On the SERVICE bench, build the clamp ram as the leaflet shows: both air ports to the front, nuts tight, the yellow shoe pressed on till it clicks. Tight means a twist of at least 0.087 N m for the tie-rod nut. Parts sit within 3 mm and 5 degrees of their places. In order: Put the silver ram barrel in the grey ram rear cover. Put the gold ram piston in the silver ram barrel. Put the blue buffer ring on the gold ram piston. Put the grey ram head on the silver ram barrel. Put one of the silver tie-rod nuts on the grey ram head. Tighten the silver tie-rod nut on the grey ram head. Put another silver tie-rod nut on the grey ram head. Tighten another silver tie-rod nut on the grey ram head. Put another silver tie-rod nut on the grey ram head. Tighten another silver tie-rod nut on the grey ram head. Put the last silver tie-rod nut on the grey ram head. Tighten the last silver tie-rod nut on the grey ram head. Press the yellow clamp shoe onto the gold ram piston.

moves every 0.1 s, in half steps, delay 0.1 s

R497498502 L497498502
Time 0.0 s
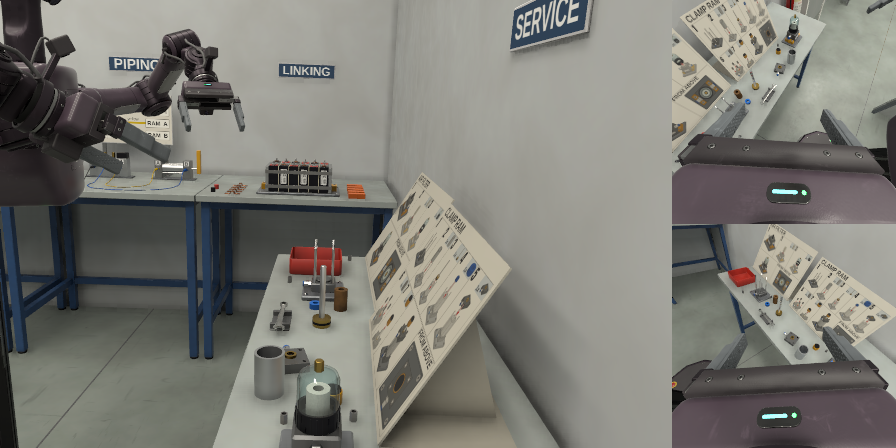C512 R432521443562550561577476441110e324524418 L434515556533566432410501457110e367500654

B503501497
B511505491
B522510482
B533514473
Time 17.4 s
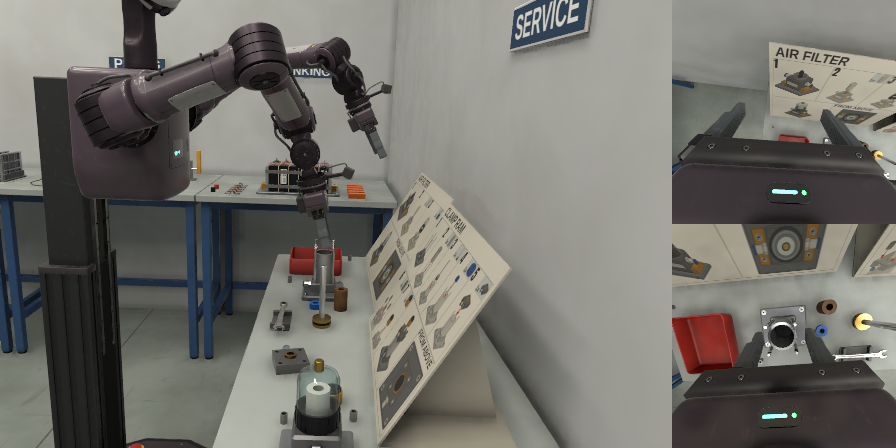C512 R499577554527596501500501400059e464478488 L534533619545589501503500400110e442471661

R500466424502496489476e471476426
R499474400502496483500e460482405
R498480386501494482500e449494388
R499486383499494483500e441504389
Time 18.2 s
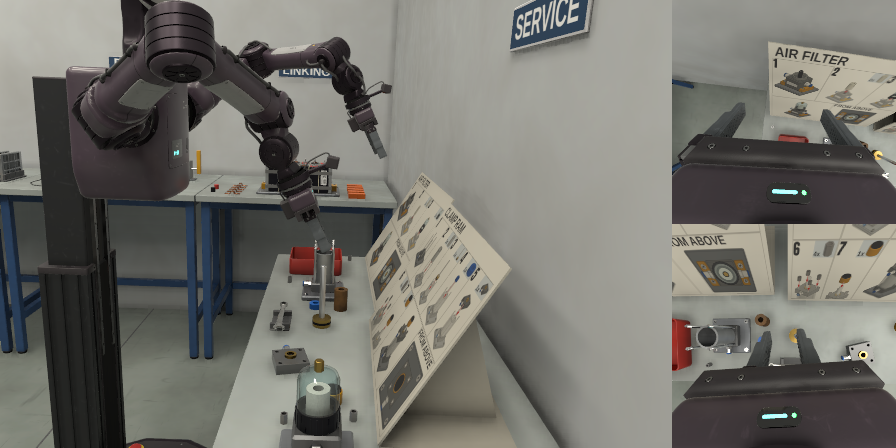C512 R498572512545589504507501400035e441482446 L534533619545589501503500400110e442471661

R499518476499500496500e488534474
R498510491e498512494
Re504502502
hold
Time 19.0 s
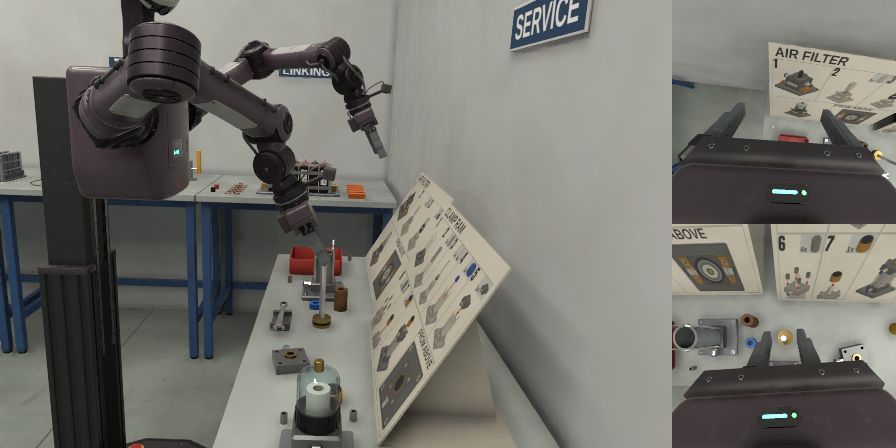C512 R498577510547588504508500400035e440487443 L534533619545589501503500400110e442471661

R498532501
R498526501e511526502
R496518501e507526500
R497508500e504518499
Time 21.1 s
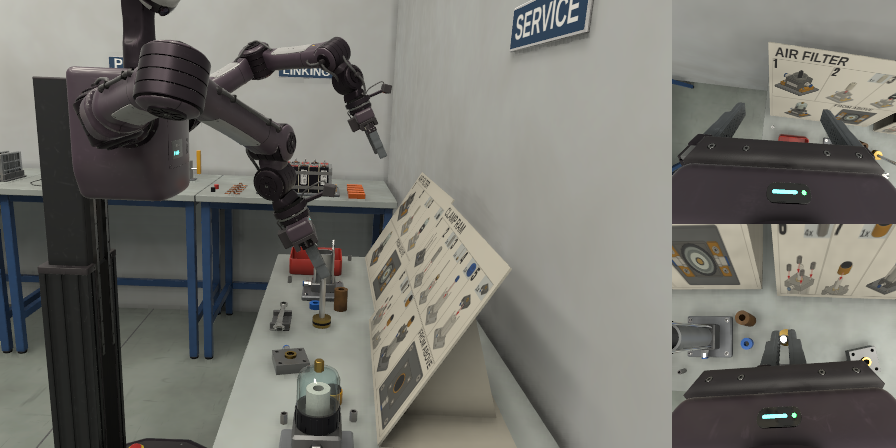C512 R498584510547588504508500400011e442492443 L534533619545589501503500400110e442471661

hold
R496472505
R497444512499496498500
R498416534499488498500
R496398558502480499500
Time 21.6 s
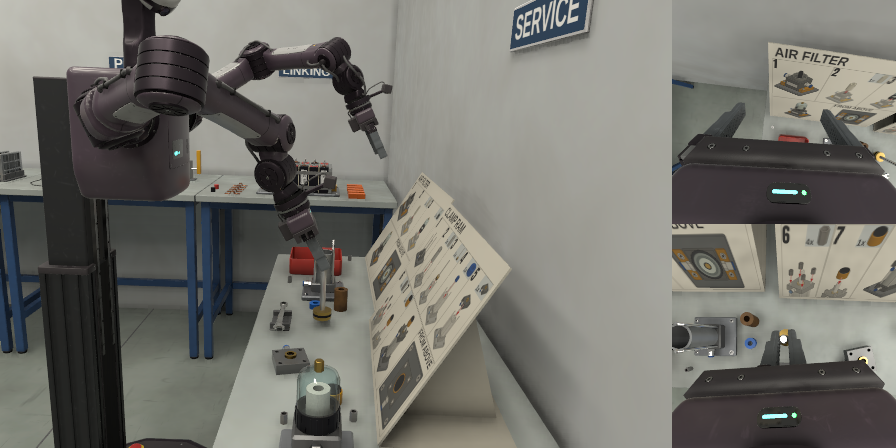C512 R498576512547588505511500401011e442487444 L534533619545589501503500400110e442471661

R497396578502476499500e514448535
R496404591500472500500e523444550
R498416602500470500500e529452558
R498430610502472499500e532458569
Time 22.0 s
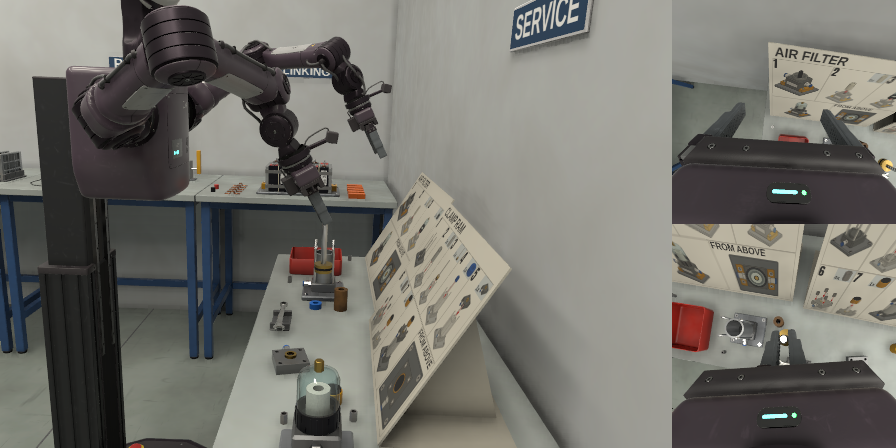C512 R498555530544589514530500405011e446476454 L534533619545589501503500400110e442471661

R496452611502476499500e537466575
R495476602500480500500e538478576
R496508574500486500500
R497532542502492499500
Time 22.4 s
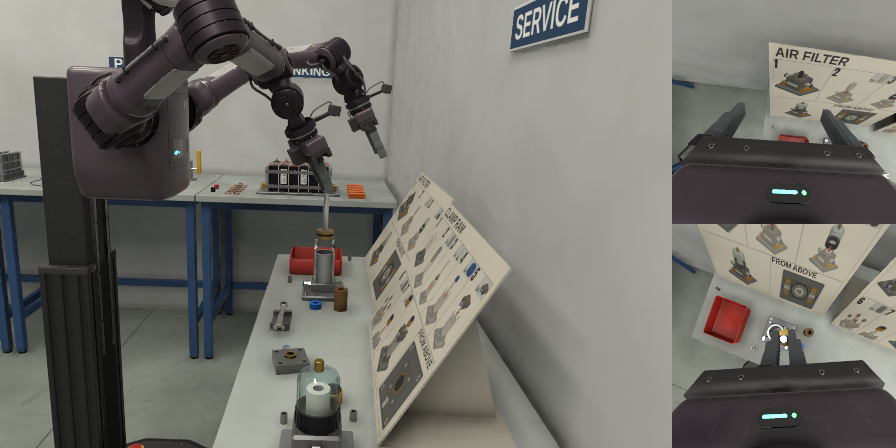C512 R499547553541589521546500411011e454471469 L534533619545589501503500400110e442471661

R497542515
R497538500
R496522495
hold
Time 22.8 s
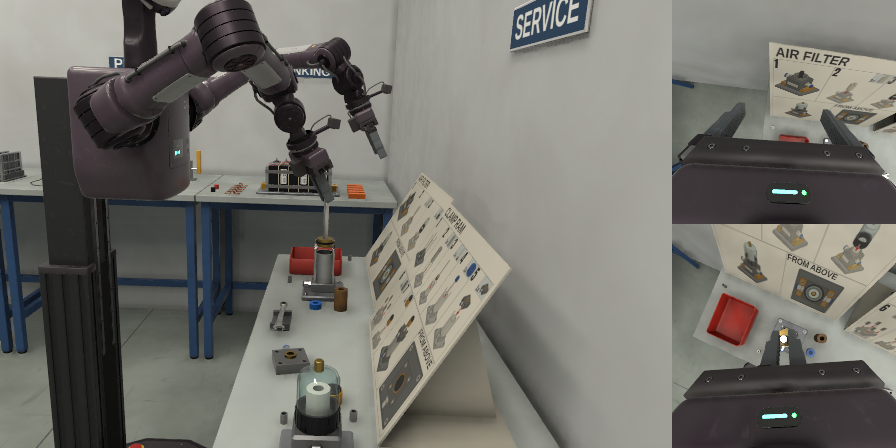C512 R499556557541589523548500412011e457474471 L534533619545589501503500400110e442471661

hold
R497496500
R497498500
R498504497500500497500
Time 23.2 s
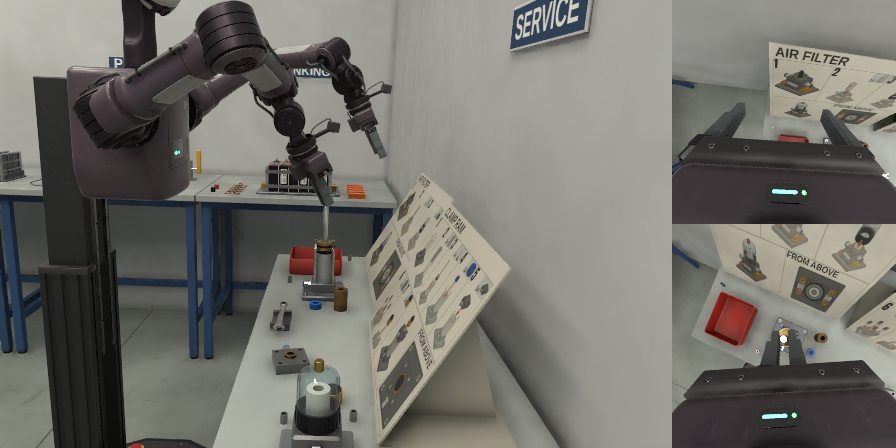C512 R498556557541589523548500412011e457474471 L534533619545589501503500400110e442471661

R497512492
R495514494
R496514498
hold
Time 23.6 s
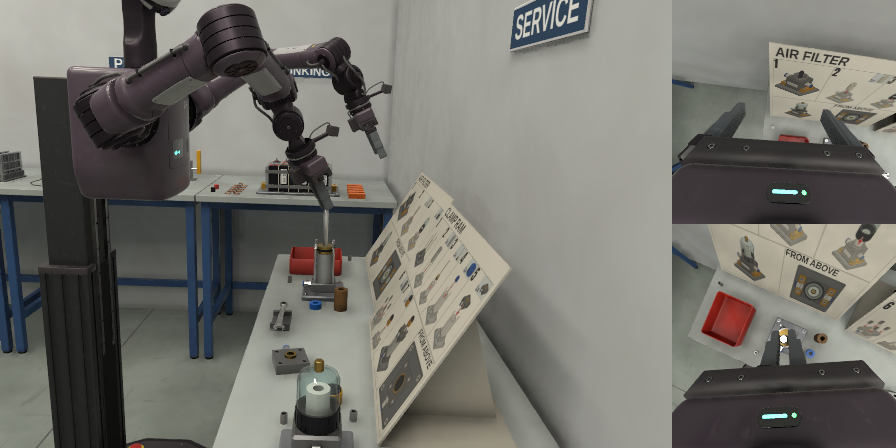C512 R498559556542588523548500412011e458476471 L534533619545589501503500400110e442471661

hold
hold
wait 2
R498498497
R496498495
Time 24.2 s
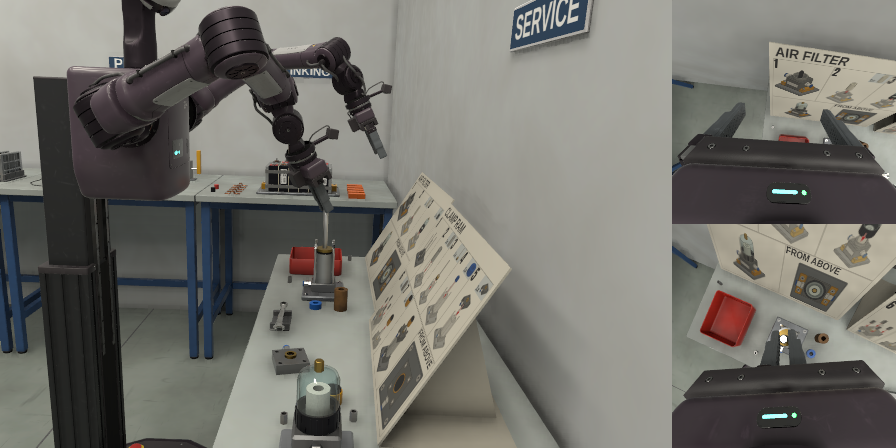C512 R498560557542588523548500412011e458476471 L534533619545589501503500400110e442471661

hold
hold
hold
R499514498
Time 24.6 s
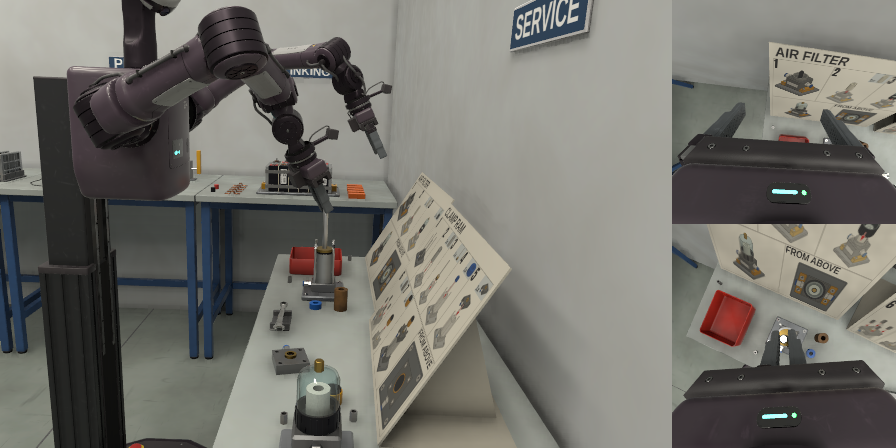C512 R498560556542588523548500412011e458476471 L534533619545589501503500400110e442471661

R499534498
R496548498e513520507
R496550498
R496542498
